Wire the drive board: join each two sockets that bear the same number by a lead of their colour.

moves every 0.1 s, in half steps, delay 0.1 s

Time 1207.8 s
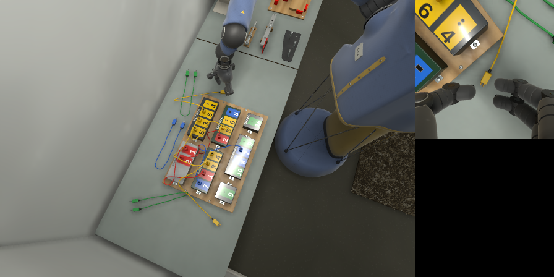C571 R507770410500600500460500592028t500474658i515524660m485525661e547635501

R498550502500514500500t500503499i500498499m500497498
R496562503502516500500t500501500i500499500m500499499
R496552501502512500500t500503499i500497499m500497499e480536494
R500540500t500505498i500495499m500495499e487526497
R502528500t500506497i500495498m500494498e490522500
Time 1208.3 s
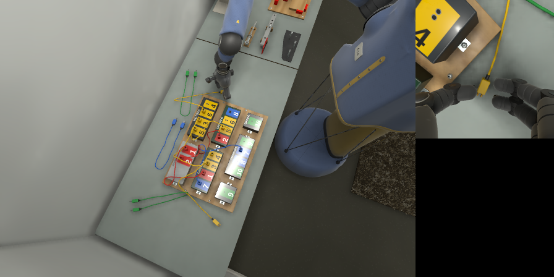C571 R506782411501600500469500595024t500476658i515523659m485522659e543643500

R502520502t500499501i500500501m500500501e492518502
R502516502
Rt500495505
R502512500t500494506
Rt500493507
Rt500492508
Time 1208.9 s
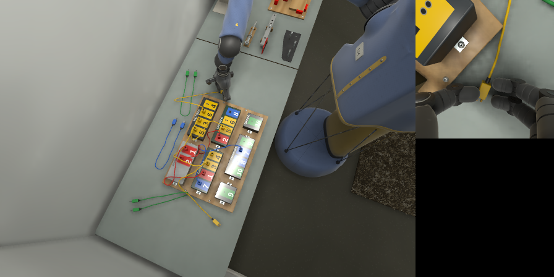C571 R506785411501600500469500595018t500481653i515521660m485521660e541646500

R502510502500502502500t500496508i500496500m500496500
Rt500499506i500495500m500495500
hold
Rt500499505i500495500m500495500
Rt500499505i500499500m500495500
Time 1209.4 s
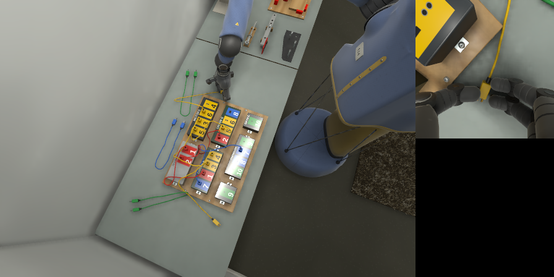C571 R506785411500600499470501595013t500482654i515518660m485517660e542646500

Rm500495500
Rt500498505i500501499m500495500
Rt500499505m500495500
Rm500500501
Rt500499505
Rt500500505m500500499
hold
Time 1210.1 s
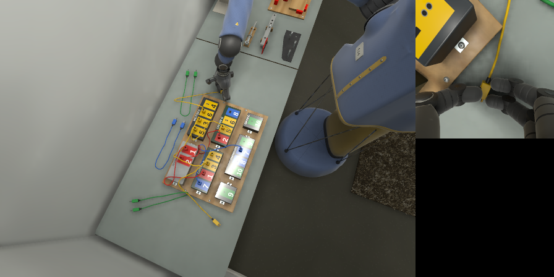C571 R506785411500600499470501595008t500485654i515518660m485513661e542646500

hold
Rt500495504i500499500m500497499
Rt500496503i500498499m500496498
Rt500498503i500496499m500495498
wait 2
Rm500496498
hold
R507508505
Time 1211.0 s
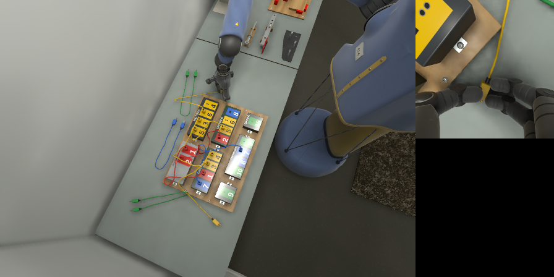C571 R506785411500600499470501595006t500486653i515517660m485511660e542646500

R512506510
R522506518
R530506525m500497499
R535506530t500498505m500499501
R537506531m500499501
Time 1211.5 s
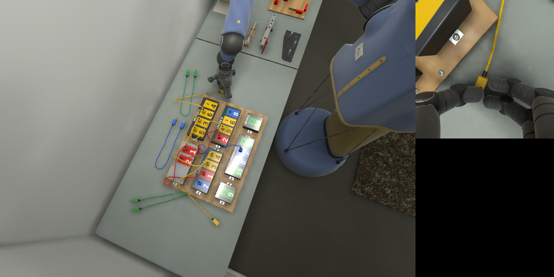C571 R509785414500600499470501595002t500487653i515515659m485508658e543645504

R534506526t500499504i500499500m500499500
R526506517t500501502i500497499m500498499
R516504507t500503499m500497499
R508504500t500502501i500499501m500500501
Rt500503502i500497502
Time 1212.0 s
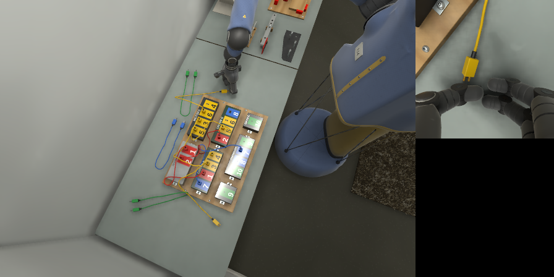C571 R516786420500600500470500595000t500487657i515513658m485506658e545646510

R502500498t500503502
R502498500t500504501i500496501
Ri500495501
Rt500500499i500499500m500499500
Rt500502498i500498499m500497499
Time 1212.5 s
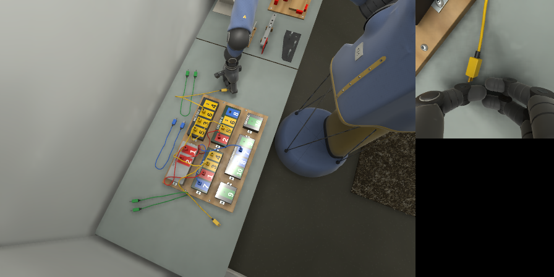C571 R516787420500600500470500595000t500491658i515509660m485506659e545646510

Rt500504497i500498498m500496498
Rt500504498
R502488498t500500499i500502500m500501500
R501474496t500490502i500510501m500510501
R489468488t500483502i500516501m500518501
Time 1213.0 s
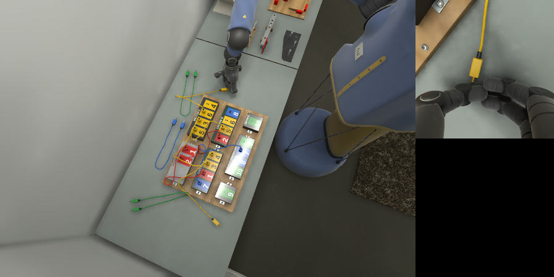C571 R516786420500600500470500595000t500492657i515508659m485506659e545646510

R473472477t500484502i500515501m500517501
R461486471500502500500
R461498469500504500500
R473502479500504500500m500502500
hold
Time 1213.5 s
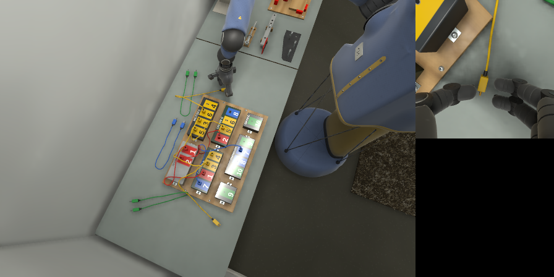C571 R508782414500600500472500596026t500475659i515524660m485523660e544644505

R502496498
hold
hold
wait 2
R501498496
hold
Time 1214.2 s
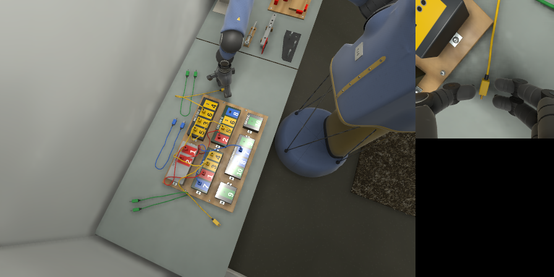C571 R508782414500600500472500596027t500475659i515524660m485524660e543644504

hold
hold
R500506500
R500514502
R500516502
R500510502
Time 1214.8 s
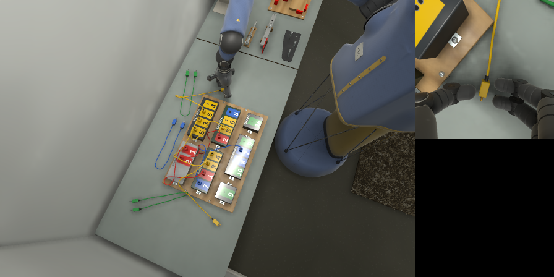C571 R508784414500600500472500596027t500475659i515524660m485524660e543646504

R502504508
R501500514
R502498518
R501498516e504500509
R501498514e505494505
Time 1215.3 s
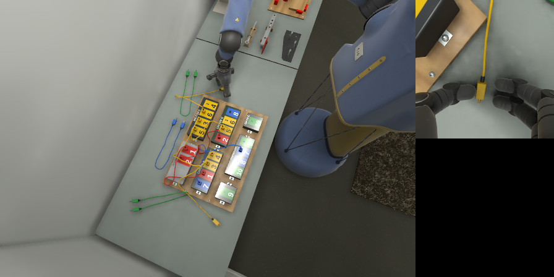C571 R507785417500600500472500596027t500475659i515524660m485524660e543647506

R500496510e503500505
R501496506
hold
hold
R502498498502502500500
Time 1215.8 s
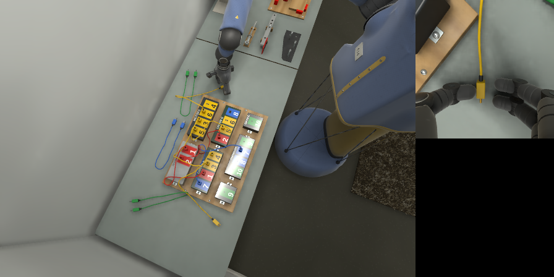C571 R507785420500600500472500596027t500475659i515524660m485524660e544646508

hold
hold
R504490497
R504486499498498502500
R502484502
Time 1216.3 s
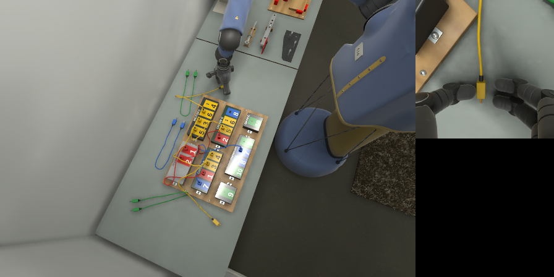C571 R507785419500600500473500596027t500475659i515524660m485524660e544645507

R501486506
R499488506
R497492507
R498494509
R500494508
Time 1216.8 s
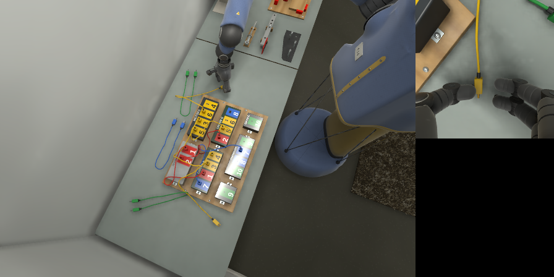C571 R507782421499600500472500596027t500475659i515524660m485524660e546644510

R500496508
R499498506
R499498504
hold
hold
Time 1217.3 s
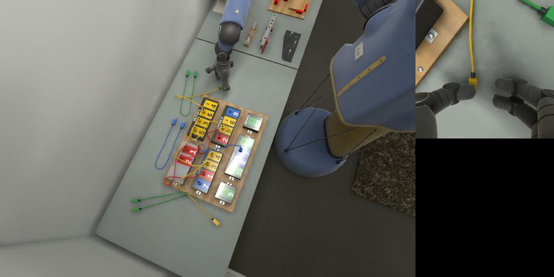C571 R506782423499600500472500596027t500475659i515524660m485524660e546644512

hold
R502484502t500492500i500508500m500508500
R501470506t500487504i500516509m500516509
R500462508t500484509
R498466511i500511508m500511508
R498476511i500504503
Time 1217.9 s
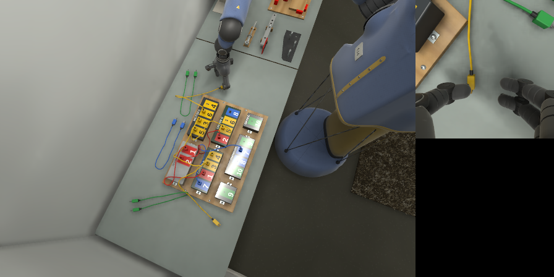C571 R506777425499600500472500596051t500464663i515537667m485537667e548641513

R498486509
R499494504
R501496504
hold
hold
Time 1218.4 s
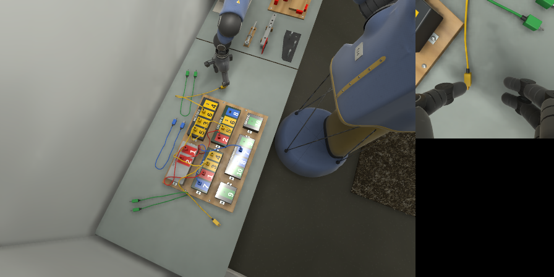C571 R505774427499600500472500596061t500458668i515541670m485541670e550640515

hold
R498516500
R495532503
R495532505e489520496
R499518504
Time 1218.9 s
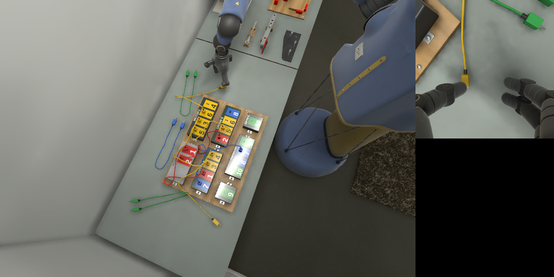C571 R504778428500600500472500596061t500458668i515541670m485541670e549642515

R502508502
R504508499
R504508499502500500500t500500501
hold
Rt500499502
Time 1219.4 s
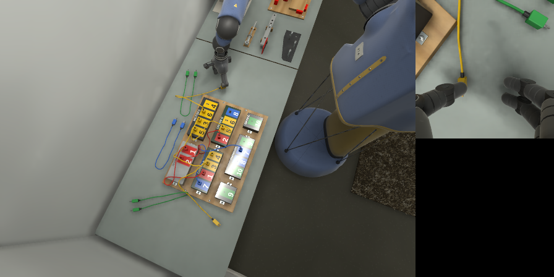C571 R504780428500600499472501596060t500458667i515541670m485541670e549643515

hold
hold
R505508503504500501500t500498502
R506510507
R504510509507500503500t500498502
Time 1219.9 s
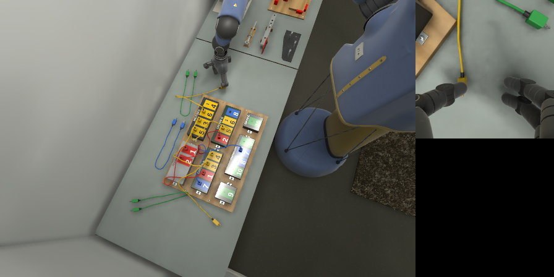C571 R504780428500600498472502596060t500458667i515541670m485541670e549643516

R503510514t500499502
R501512516t500500502
R502512518t500502502
R502514518
R499516516t500506501
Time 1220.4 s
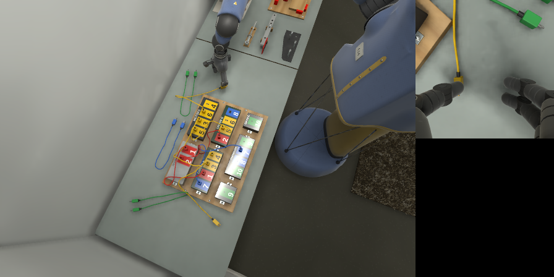C571 R503780431499600498472501596066t500452669i515541670m485541670e550643518

R501512514t500507501
R502498508t500503500
R503478504
R504474499t500499499
R502482498t500498499
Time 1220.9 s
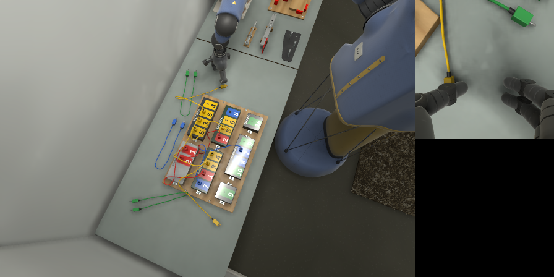C571 R502780434499600501472499596059t500460670i515541670m485541670e550643519

hold
hold
hold
R512496467t500502497i500496494m500496494
R520494437t500512490i500488490m500488490
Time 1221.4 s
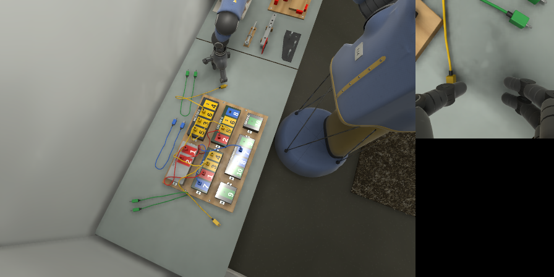C571 R502778434499600501472499596061t500458669i515541670m485541670e551642518

R522500420500494498500i500488491e473504448
R518506429497488496500i500490495m500490495e477506456
R513510454i500493499m500494499
R507508484t500501499i500495500m500495500
R502504500t500502500i500495500m500495500
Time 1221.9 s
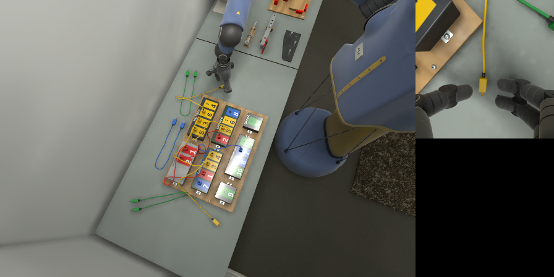C571 R507780419500600500467500594035t500470659i515527660m485527660e546642507

Rt500505500m500496500
R502498498t500503500i500500499m500500499
Rt500504499i500499499m500499499
Rt500501500i500499500m500500501
Ri500498500m500498500
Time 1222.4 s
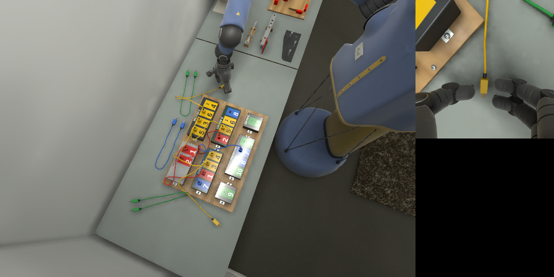C571 R507780419500600500467500594027t500474658i515523660m485523659e545642508

Rt500502501i500499501m500499501
Rt500502500i500499500m500499500
Rt500504499i500498499m500498499
Rt500501500i500499500m500499500
Ri500501500
Ri500501501m500501501
R502508498
R502524500500502500500
R502532500
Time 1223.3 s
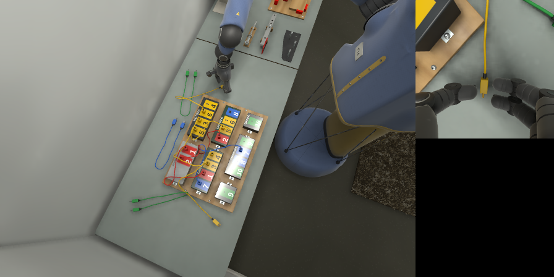C571 R507781419500600500467500594022t500477659i515522660m485522660e545643508

R502526500500502502500
R502514498
hold
hold
R502500498t500505500i500495500m500495500
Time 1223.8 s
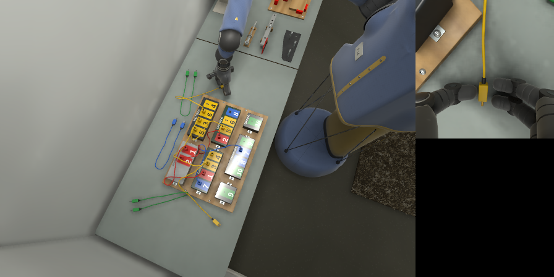C571 R507787419500600500468500595023t500477659i515522660m485522660e544647507

hold
Rt500505500i500495500
Rt500503500i500495500m500495500
Rt500503500i500495500m500495500
Rt500498500i500495500
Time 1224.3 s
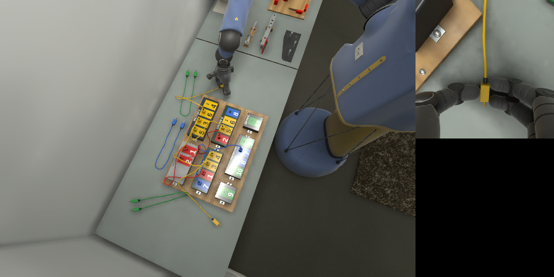C571 R507787419500600500468500595012t500482659i515516660m485516660e543647507

Rt500500499i500499499m500499499
Rt500504497i500497498m500497498
Rt500509495i500495496m500495497
Rt500509495
Rt500509496i500493497m500493497
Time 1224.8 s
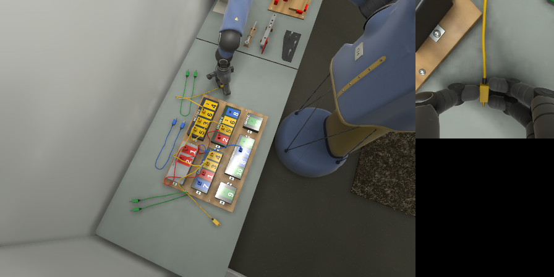C571 R507787419500600500468500595009t500483657i515514659m485515659e543647507

hold
hold
R502496498
R504484497t500509495i500491496m500492496
R506470499t500510495m500491496
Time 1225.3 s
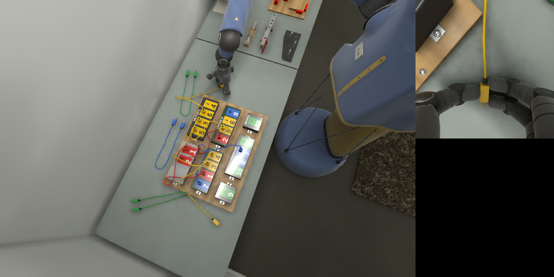C571 R507787419500600500468500595009t500483657i515514660m485515659e543647507

R516452499i500490496
R530442498502498500500
R549444498502496500500e523462514
R563454499500494498500e526464517
R571468500500494498500e523474522
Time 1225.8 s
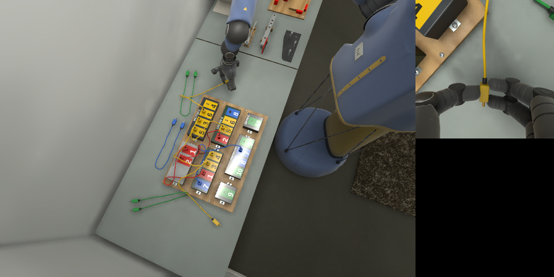C571 R514775419499600500467500594008t500483657i515514660m485514659e548639510

R575478499500494498500e516486519
R579492498502494498500
R579502496502494500500
R578514494500494500500
R576522495500494498500
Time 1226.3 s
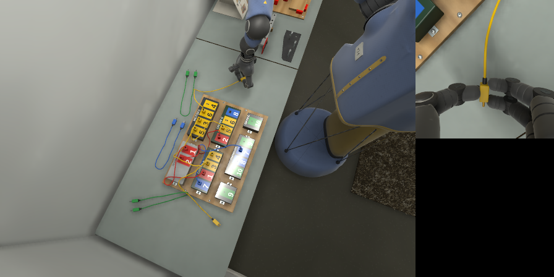C571 R534772420499600500461499592008t500483657i515514660m485514659e552634514

R576528495500496498500e492516502
R572532493500496498500e489516494
R568534492500496500500
R560534494
R548528496500498498500
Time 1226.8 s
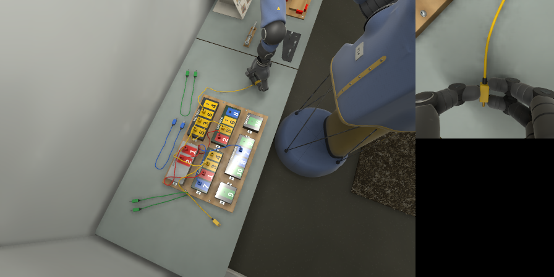C571 R552780419500600500458500591008t500483657i515514660m485514659e549638512

R536520497
R522510498
hold
hold
hold
R500500498516500507500e480502451
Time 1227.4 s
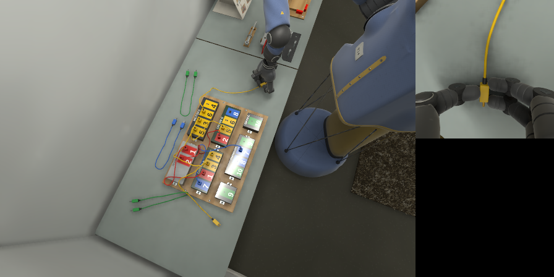C571 R558784419501600500457500590008t500483657i515514660m485514659e547642511

R500504498529500514500
R501506494528498515500
R503502495516498509500
hold
hold
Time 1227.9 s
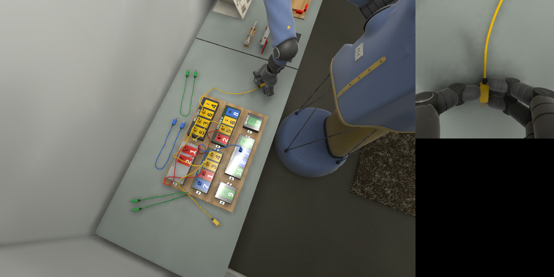C571 R558785419492599515457483589008t500483657i515514660m485514659e542639492

Rt500510496i500490495
hold
hold
R501498496
hold
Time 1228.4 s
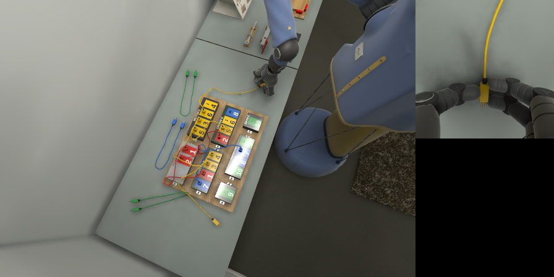C571 R558785419492598516457482589008t500483658i515514660m485514659e542639491

R504498497
hold
hold
Rt500508497i500492496m500493497
Rt500503499i500497499m500497499
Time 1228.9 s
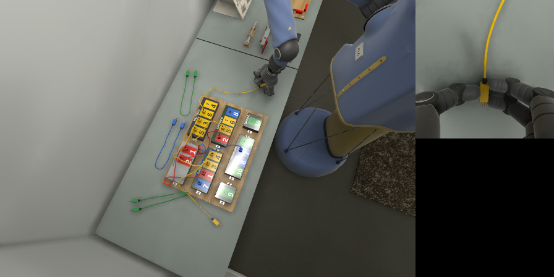C571 R558785419492598516457482589008t500483658i515514660m485514659e542639491

Rt500499500i500501500m500501500
Rt500498500i500502500m500502500
Rt500497499i500503499m500503499
Rt500496499i500504499m500504499
Rt500488501i500513500m500512500
